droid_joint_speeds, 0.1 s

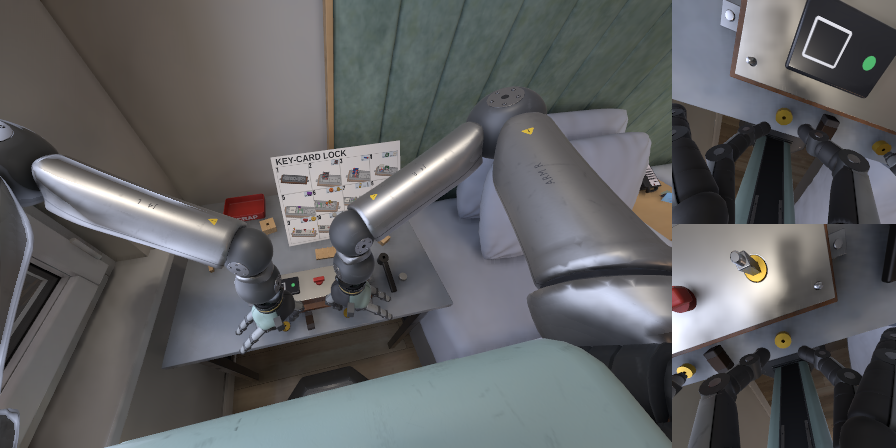R joints 100 20 -119 132 -65 -10 -58, 331 -92 56, 0 -1 -100, -25 -97 1, 32, tips 0 -25 145, 23 103 129, 0 24 146, -23 102 129. L joints 103 17 -123 131 -59 -9 -56, 330 84 52, 0 0 -100, 27 -96 0, 31, tips 0 25 145, 23 -102 129, 0 -23 147, -23 -103 129. Torso joints 650. Base. Camera 130 -15 657, 63 -13 -77, -20 -98 0

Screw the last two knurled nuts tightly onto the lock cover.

[0.00, 0.00, 0.00, 0.00, 0.00, 0.00, 0.00, 0.75, 0.000, 0.000, 0.000, 0.000, 0.000, 0.000, 0.000, 0.000, 0.000, 0.000, 0.000, 0.000, 0.00, 0.00, 0.00, -0.01, 0.00, 0.00, -0.01, 0.75, 0.000, 0.000, 0.000, 0.000, 0.000, 0.000, 0.000, 0.000, 0.000, 0.000, 0.000, 0.000, -0.001, 0.000, 0.000, 0.00]
